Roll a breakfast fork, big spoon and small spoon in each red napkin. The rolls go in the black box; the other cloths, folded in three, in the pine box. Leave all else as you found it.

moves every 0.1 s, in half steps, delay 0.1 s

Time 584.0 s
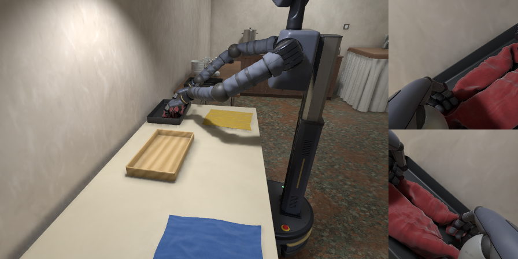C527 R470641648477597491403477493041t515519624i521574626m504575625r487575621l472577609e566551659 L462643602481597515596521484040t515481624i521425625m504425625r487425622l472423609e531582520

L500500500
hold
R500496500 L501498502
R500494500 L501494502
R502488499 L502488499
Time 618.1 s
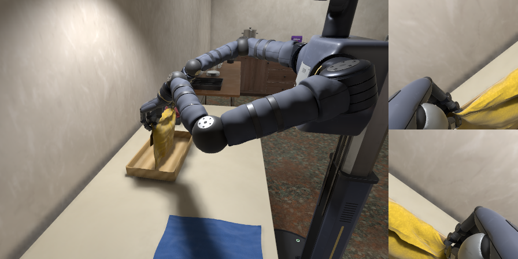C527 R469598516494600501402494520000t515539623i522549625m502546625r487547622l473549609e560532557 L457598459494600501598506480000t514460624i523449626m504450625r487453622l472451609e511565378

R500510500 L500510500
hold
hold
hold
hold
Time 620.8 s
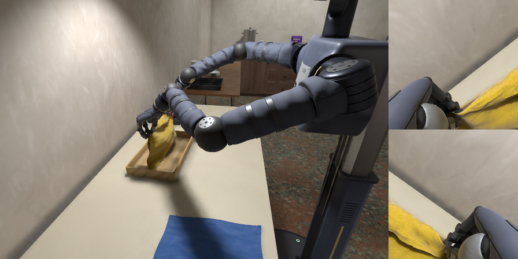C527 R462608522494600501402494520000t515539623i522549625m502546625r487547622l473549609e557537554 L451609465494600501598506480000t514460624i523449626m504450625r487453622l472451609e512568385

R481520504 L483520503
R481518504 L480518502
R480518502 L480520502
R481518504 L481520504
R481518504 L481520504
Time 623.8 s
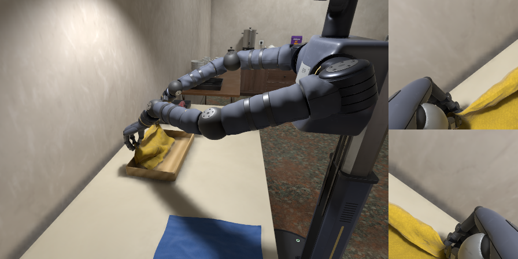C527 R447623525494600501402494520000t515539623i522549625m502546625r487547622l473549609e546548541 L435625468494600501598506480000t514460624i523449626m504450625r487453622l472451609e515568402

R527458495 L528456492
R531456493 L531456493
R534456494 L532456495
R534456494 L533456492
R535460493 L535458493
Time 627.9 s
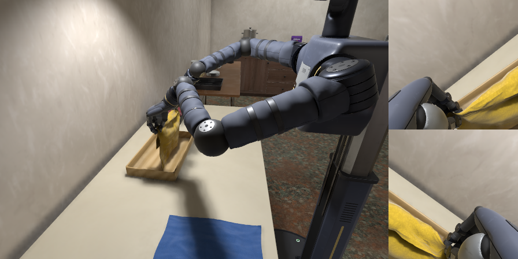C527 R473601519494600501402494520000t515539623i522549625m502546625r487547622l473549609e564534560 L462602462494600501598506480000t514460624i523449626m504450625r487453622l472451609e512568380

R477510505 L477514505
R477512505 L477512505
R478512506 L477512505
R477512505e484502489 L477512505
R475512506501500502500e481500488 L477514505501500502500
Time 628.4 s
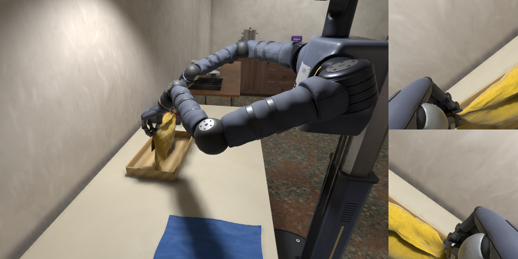C527 R467604520494600501402494520000t515539623i522549625m502546625r487547622l473549609e560536557 L456606464494600501598506480000t514460624i523449626m504450625r487453622l472451609e512568383

R475514506 L477514505
R477516505499502503500 L476516503
R477516505 L476516503501500502500
R477516505501500502500 L477516505
R477516505501500502500 L477516505501500502500
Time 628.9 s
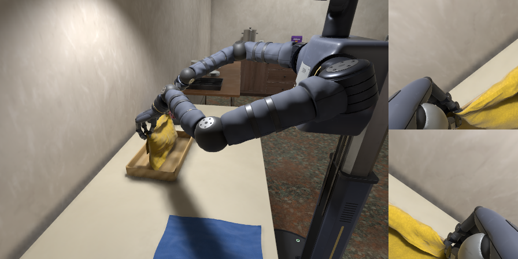C527 R460608522493600501402493521000t515539623i522549625m502546625r487547622l473549609e556537553 L449610465493600501598507480000t514460624i523449626m504450625r487453622l472451609e512569386

R477514505 L477514505
R477514505499500503500 L477514505499500503500
R477516505502500503500 L477514505
R477516505502500503500 L477516505502500503500
R478516506 L477516505502500503500
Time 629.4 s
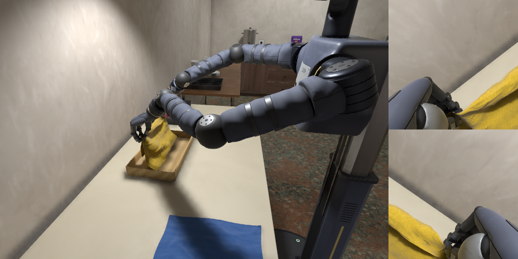C527 R454612523491600502402491520000t515539623i522549625m502546625r487547622l473549609e552541549 L443614466492600501598508480000t514460624i523449626m504450625r487453622l472451609e513569390

R479518503499500503500 L477518505e500494519
R477518505 L477518505499500503500e500490519
R477518505502500503500 L477518505500500504500e502496520
R480518505502500503500 L477516505
R481518504 L479516503501500502500
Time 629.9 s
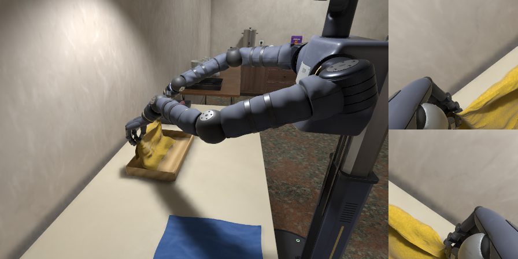C527 R448617524489599502403489520000t515539623i522549625m502546625r487547622l473549609e548544545 L437619467489599502597511480000t514460624i523449626m504450625r487453622l472451609e513568396

R480514505500500504500 L481514504502500503500
R481514504500500504500 L483514503500500504500
R485514502500500504500 L485514502500500504500
R486512504500500504500 L485512502500500504500
R489510502502500503500 L489510502500500504500
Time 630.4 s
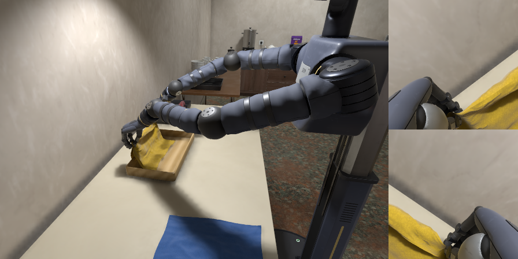C527 R443621525486599503403486520000t515539623i522549625m502546625r487547622l473549609e546548541 L431623468487599503597513480000t514460624i523449626m504450625r487453622l472451609e514567401

R494506501 L491506501
L496502500501500502500
R500500500
hold
L502500499
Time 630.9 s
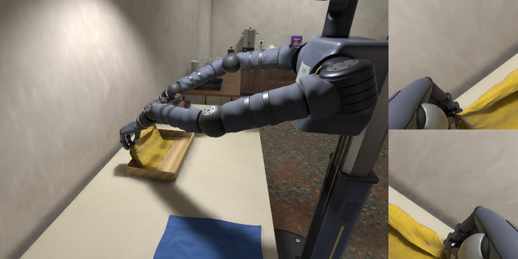C527 R441623526485599503403485520000t515539623i522549625m502546625r487547622l473549609e545550539 L429625469485599503597516480000t514460624i523449626m504450625r487453622l472451609e515567404

hold
hold
R504500500 L503500498
R511502498 L508500498
R517502497499500503500e509494515 L515502498e496504481
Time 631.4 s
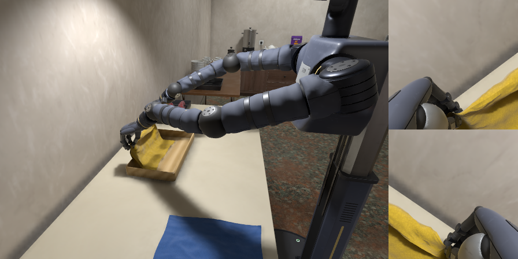C527 R442623526485599503403485520000t515539623i522549625m502546625r487547622l473549609e545550539 L430625469485599503597516480000t514460624i523449626m504450625r487453622l472451609e515568403

R523504495 L521504497501500502500e495506473
R527504495501500502500 L525506494
R530506496501500502500 L527506495501500502500
R531506493500500504500 L527506495500500504500
R529508494501500506500 L526506493
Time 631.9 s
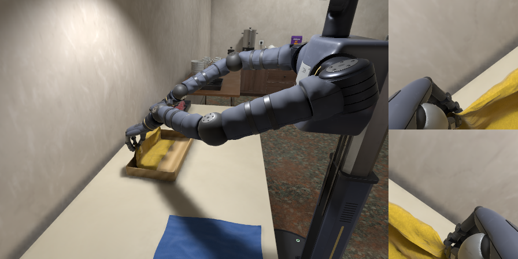C527 R448624524483598504404482520000t515539623i522549625m503546625r487547622l473549609e549549544 L436626468483598504596518481000t514460624i523449626m504450625r487453622l472451609e515570397

R529508494501500506500 L527508495500500504500
R531510493501500506500 L526508493501500506500
R531508493501500509500 L526508493502500508500
R531510493501500509500 L526508493502502508500
R527510495502500508500 L527508495501502509500
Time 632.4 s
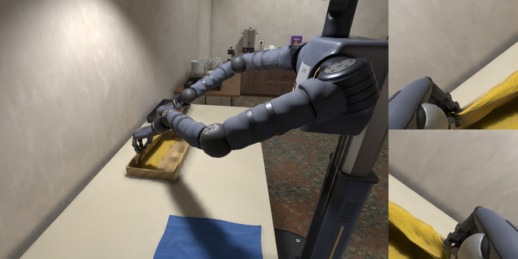C527 R456626523476597505405475520000t515539623i522549625m503546625r487547622l473549609e555553550 L443628466477597505595524481000t514460624i523449626m504450625r487453622l472451609e516575389

R527512495502500508500 L526512493501500509500
R527516495501500509500e519516512 L525514494503500510500
R524518497502500511500 L522516494502500511500e509516483
R523520495503500512500 L520516495502500511500e508514486
R522518494503500512500 L519516496503500512500e511516487
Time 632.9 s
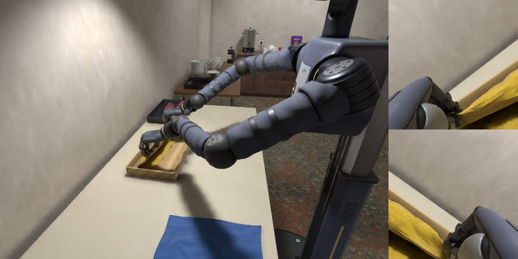C527 R462630522468594507408467519000t515539623i522549625m503546625r487547622l473549609e561557554 L449631465468595506593533481000t514460624i523449626m504450625r487453622l472451609e518580383

R521520497502500511500 L520520495503500512500
R519520496502500511500 L519518496503500512500
R517520497503500512500 L517520497502500511500
R515520498503500512500 L512518497502500511500
R513522499502500511500 L511520498503500512500
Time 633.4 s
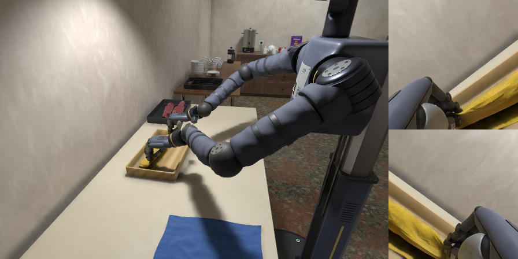C527 R467635520458590509412457518000t515539623i522549625m503546625r487547622l473549609e567565555 L453636464458590508589543482000t514460624i523449626m504450625r487453622l472451609e522585381

R511522498502500511500 L511520498503500512500
R511522498503500510500 L511520498502500511500
R511520498503500510500 L508516498502500511500
R508514498502500508500 L506512499502500508500
R505508497501500506500 L504508500
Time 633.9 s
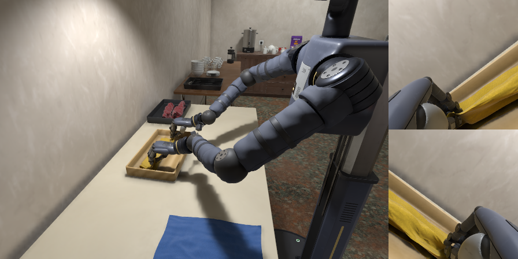C527 R470641520450586511416449517000t515539623i522549625m503546625r487547622l473549609e570571554 L455641464449585510584552483000t514460624i523449626m504450625r487453622l472451609e525590380

R503504498
L502502499
hold
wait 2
L502500499499500503500
R503502501499500503500 L502502499500500504500
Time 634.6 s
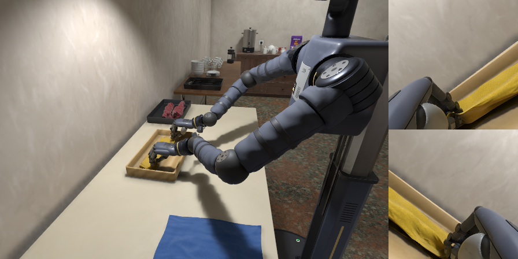C527 R470641520448585511417447517000t515539623i522549625m503546625r487547622l473549609e571573553 L456641464448585511583553483000t514460624i523449626m504450625r487453622l472451609e526591380

R504504500501500506500 L506504499501500506500
R506506499502500508500 L509504499502500508500
R506506499501500509500 L511506498502500508500
R507508500502500511500 L508506498501500509500
R507508500503500510500 L508508498501500509500
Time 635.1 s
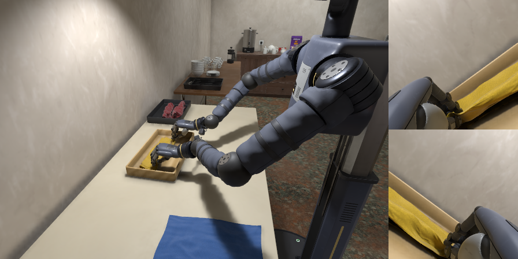C527 R471642520443581512420442517000t515539623i522549625m502546625r487547622l473549609e572575553 L457642463443581512580558484000t514460624i523449626m504450625r487453622l472451609e528592380

R506508499502500508500 L509506499502500508500
R504508500501500506500 L506504499501500506500
R502504499500500504500 L503502498500500504500
L502502499
hold
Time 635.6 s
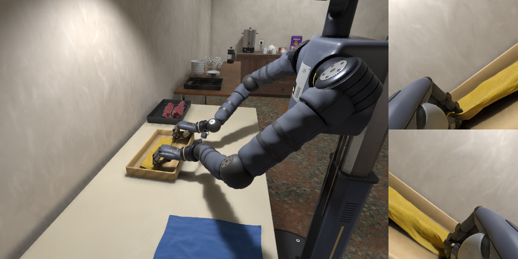C527 R472643519438578513424437516000t515539623i522549625m502546625r487547622l473549609e574578552 L459643463438578512576563484000t514460624i523449626m504450625r487453622l472451609e530594380

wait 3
Lt504472487i496516493m501508496
Rt502517493i498490496m502498498r500504500l499504500 Lt503480491i497510495m501503497r500496500l500496500
Rt501503498i499504499m501509500r500508500l498512501 Lt501496497i498497499m500494499r500490500l499491500
Rt500493501i499513501m500514501r499518502l499513500 Lt500508500i496491500m500488500r500486500l500484501
Rt500490502i500515501m501513500r500513500 Lt501512501i498487500m500488500r500490500l500490500
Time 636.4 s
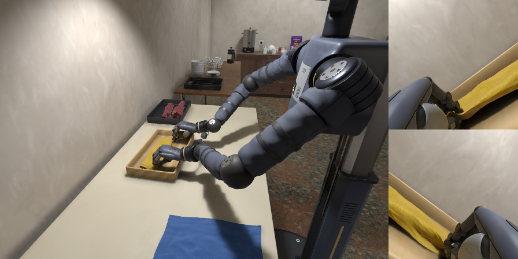C527 R472643519438578513424437516000t515539623i521550626m503549625r487551621l472553610e574578552 L459644463438578512576563484000t514459623i523448626m504447625r487449622l472447609e530594380

Rt500489502i500512499m501512500l501506499 Lt501513502i498488500m500491501r500492500l500494500
Rt500495501i500504500m501505500l501504500 Lt500506501i499494500m500497500l501497499
Rt500499500i500500499l501503500 Lt500501500i500499500
Ri500499500 Lm500501500
R500498500 L500498500
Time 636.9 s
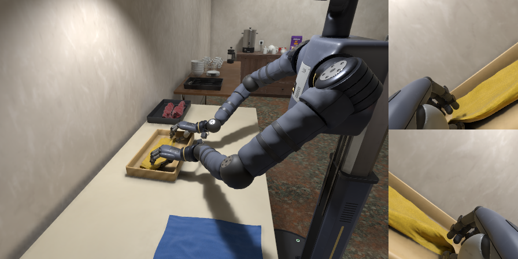C527 R472644519438578513424437516019t515530625i521564625m504564625r487564622l472565609e574578552 L459644463438578512576563484020t515471624i521436625m504436625r487436622l472435609e530594380

Re497494502 Li500501500
R501496502 L502496499
hold
R502496499
L500498500
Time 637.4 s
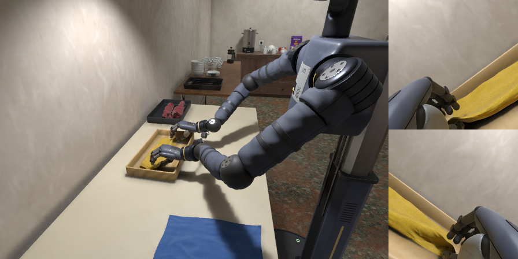C527 R473643520438578513424437516018t515530625i521563625m504564626r487564622l473566609e573577552 L459643463438578512576563484019t515470624i521437625m504437625r487436622l473434609e530594380

R500496500 L502496499
R502496499 L503496498
R504496500 L506498499e496496498
R506498499 L509498499
R508498498 L509496499
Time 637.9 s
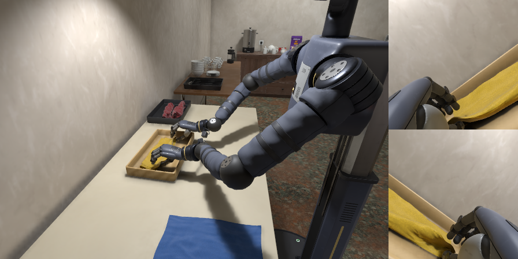C527 R473642520438578513424437516018t515530625i521563625m504564626r487564622l473566609e574577553 L460642463438578513576563484018t515470624i521437625m504437625r487436622l473434609e529594379

R510498497 L511496498
R511498498 L511498498
R511496498 L511498498
R511496498 L510496497
R511496498 L511496496
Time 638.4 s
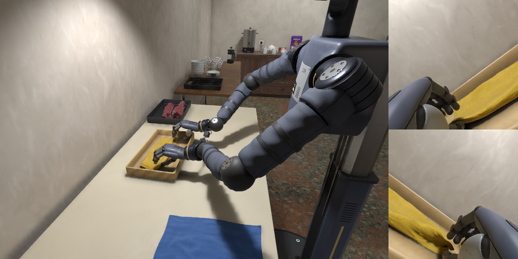C527 R476641519438578513424437516018t515530624i521563625m504564626r487564622l473566609e575577554 L463642462438578512576563484018t515470624i521437625m504437625r487436622l473434609e530594378

R512494497499500498500 L514494496501500497500
R514492496500500496500 L515492498
R515490498 L515490498499500498500
R515490498500500496500 L515490498498500497500
R513486499499500494500 L515486498499500494500
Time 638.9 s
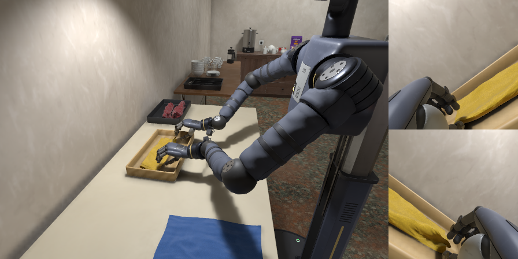C527 R479640518440579513423439516018t515530624i521563625m504564626r487564622l473566609e577575556 L466640462440579512577562484018t515470624i521437625m504437625r487436622l473434609e530595375

R512478497498500492500 L517480497499500491500
R515470498498500489500e501470518 L519472496498500489500e489486486
R517464497496500486500 L519466496497500488500
R515464498496500486500 L517464497496500486500
R512468497496500486500 L517466497496500486500
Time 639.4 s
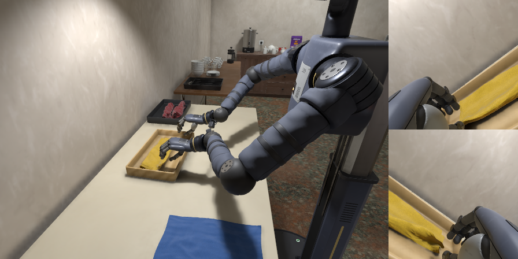C527 R484633518448585511417447517018t515530624i521563625m504564626r487564622l473566609e579569560 L471633461447584511583554483018t515470624i521437625m504437625r487436622l473434609e529592372

R511476498498500489500 L512472497497500488500
R505484497500500493500 L508484498
R503492498 L503492501500500496500
hold
L500498500500500500500
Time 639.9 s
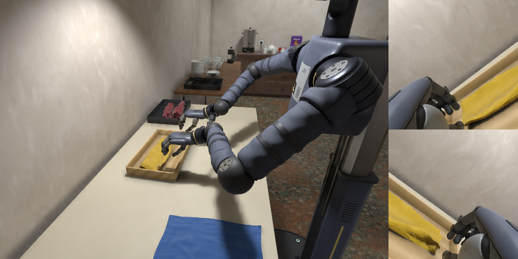C527 R486628517454588510414453518018t515530624i521563625m504564626r487564622l473566609e580565562 L474628460454588509587547482018t515470624i521437625m504437625r487436622l473434609e527590371

hold
Rt500497500i500503500m500503500r500504500l500504500 Lt500503500i500496500m500497500r500497500l500496500
R495502499498500497500 L496502500499504498500
R486504497498500492500 L487504501498506492500m500497500l500497500
R475508494497500483500 L474508504494512487500i500499500
R469512491495500477500 L466512506491518482500
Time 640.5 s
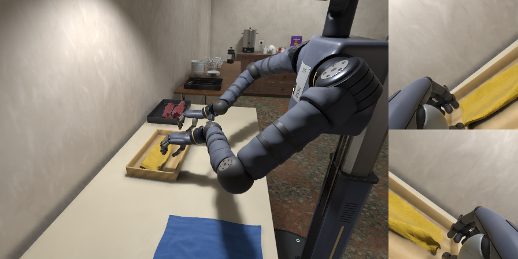C527 R485629517456589509412455518024t515527625i521566625m504566626r487567622l473569609e578564562 L473629460456589510587545480024t515473624i521433625m504434625r487433622l473431609e526590370

R462514488493500474500 L461514505491522477500e469462500
R460514487494500471500 L459512506490522476500
R458514488494500471500e441474472 L457510507490522476500
R459516490494500471500 L459512509490524476500
R464516491495500473500 L460512508491522477500
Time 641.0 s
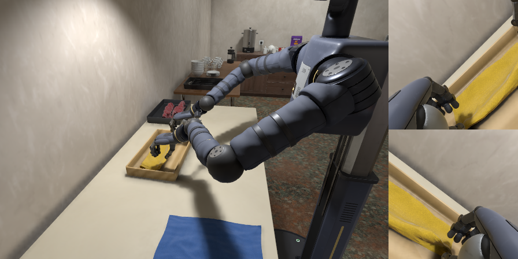C527 R476633514479598504404479520024t515527625i521566625m504566626r487568622l472569609e566560556 L463633462477597508588524460025t515473624i521433625m504433625r487433622l473431609e519580371

R470518490497500479500 L463514508491520477500
R479518492496500486500 L469516507493516481500
R488520496498500492500 L477516509494512487500
R492520498499500494500 L485520507498508492500
R495522499 L490522506497504495500
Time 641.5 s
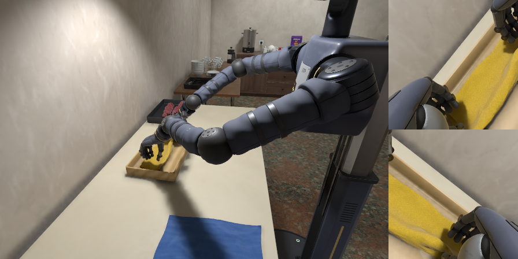C527 R469638512496600501402496520024t515527625i521566625m504566626r487568622l472569609e556558549 L455637464495600502583505445025t515473624i521433625m504433625r487433622l473431609e514573379

R495520499499500498500 L491522505498502497500
R496516498499500498500 L494520506498502497500
R497512499 L496518505
R500510500 L499514503
R500510500 L501510502
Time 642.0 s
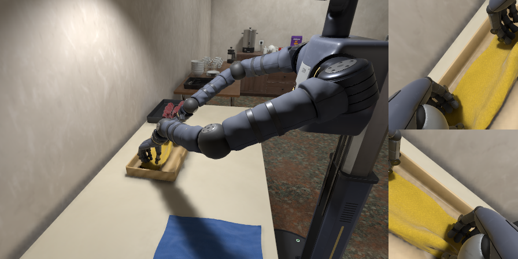C527 R468643511499600500402499520024t515527625i521566625m504566626r487568622l472569609e554561546 L453642466499600501582501442025t515473624i521433625m504433625r487433622l473431609e515573385

R500508500 L500510500
R500506500 L500510500
R500506500 L500508500
L499504498
L499502498
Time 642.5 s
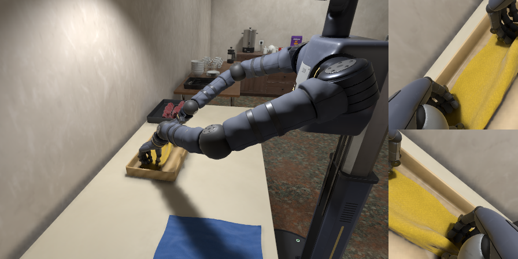C527 R468645511499600500402499520024t515527625i521566625m504566626r487568622l472569609e554562546 L453645466499600501582501442025t515473624i521433625m504433625r487433622l473431609e515575386

hold
hold
R500502500
hold
Rt500497500i500504500m500504500r500503500l500503500
Rt500494500i500506500m500506500r500506500l500506500 L500500500
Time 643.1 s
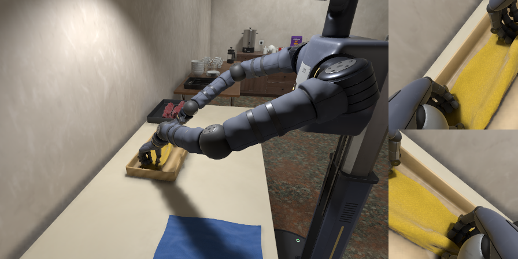C527 R468646511499600500402499520024t515527625i521566625m504566626r487568622l472569609e554562545 L453645466499600501582501442025t515473624i521433625m504433625r487433622l473431609e515575386

R497498499
R496498500i500503500m500503500 L498500501
R494498501 L496500500
R492500502 L494500501
R489500502 L494500501
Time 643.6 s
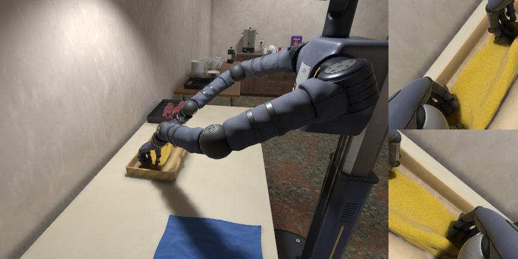C527 R467645511499600500402499520036t514521624i521572625m504572626r487573622l472575609e554562545 L452645466499600501582501442025t515473624i521433625m504433625r487433622l473431609e515575387

R491500501 L494500501
R491500501 L496498500
R492500502 L496498500
R494498501e490492495 L496500500
R496498500e493492497
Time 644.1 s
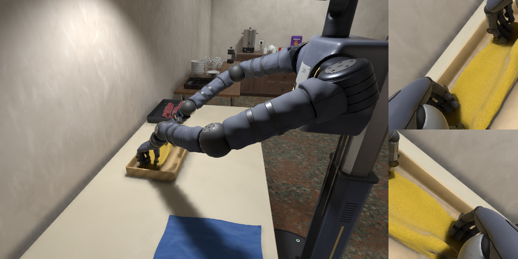C527 R464645512499600500402499520036t514521624i521573625m504572625r487573622l472575609e552562543 L451645466499600501582501442025t515473624i521433625m504433625r487433622l473431609e515574388

R496498500 L498500501
hold
hold
hold
R498500501t501493500i500507500m500507500r500506500l500507500 L499500498
hold
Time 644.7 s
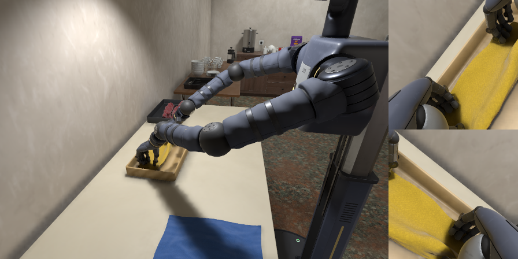C527 R464645512499600500402499520036t514521625i521573625m504573625r487573622l472575609e551561543 L450645466499600501582501442025t515473624i521433625m504433625r487433622l473431609e515574389

R496500500r500505500l500505500 L497500499
R493500500t500498500 L496500500
R491500501 L494500501
R491500501 L494500501
R491500501 L494500501
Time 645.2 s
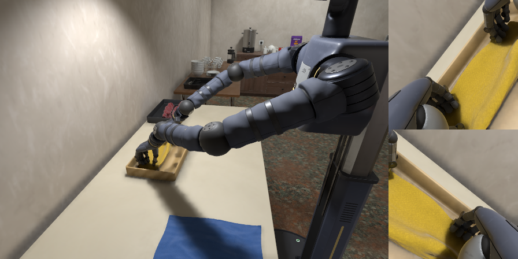C527 R462645512499600500402499520050t515514625i521579625m504579626r487579622l472582609e551561542 L449645466499600501582501442025t515473624i521433625m504433625r487433622l473431609e515574390

R491498501 L495500503
R492498502 L496498500
R492500502 L496498500
L496500500
R497500499
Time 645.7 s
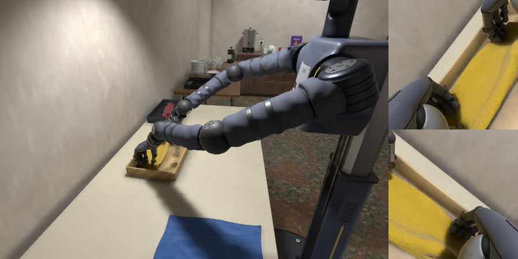C527 R460645513499600500402499520050t515514625i521579625m504579626r487579622l472582609e549562540 L448645466499600501582501442025t515473624i521433625m504433625r487433622l473431609e515574391

hold
hold
hold
R500496500 L500496500
R500492500 L500492500
R500486500 L499486498e493488492
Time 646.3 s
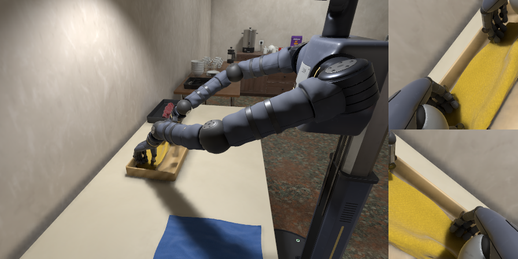C527 R459645513499600500402499520050t515514625i521579625m504579626r487579622l472582609e549562540 L448645467499600501582501442025t515473624i521433625m504433625r487433622l473431609e515574392

R500480500 L501480497
R504474500 L503474498500498500500
R509470499501500502500 L509472495501496502500
R520468498502500503500 L516468488502490503500
R532464495501498506500 L527464479503486505500
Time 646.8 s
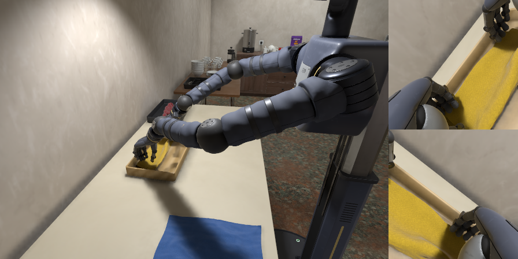C527 R460639513498600500402498520050t515514625i521579625m504579626r487579622l472582609e550559543 L448639466498600501583502444025t515473624i521433625m504433625r487433622l473431609e514571388

R543462493501498509500 L536462474505482509500
R549460492502498511500e536482541 L541460471505478509500
R548462490502498511500e533482536 L539462472505478509500
R541464491501498509500 L536466474503480510500
R532476495501498506500 L526476482501486506500
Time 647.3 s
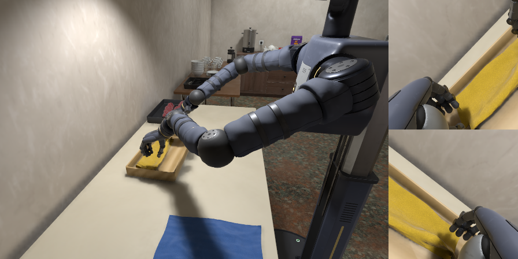C527 R471629511489599502402489518050t515514625i521579625m504579626r487579622l472582609e559555553 L458629459490599504591511460025t515473624i521433625m504433625r487433622l473431609e514572373

R521484497 L517484490502492503500
L508492493501496502500
R502498499500500500500
hold
hold
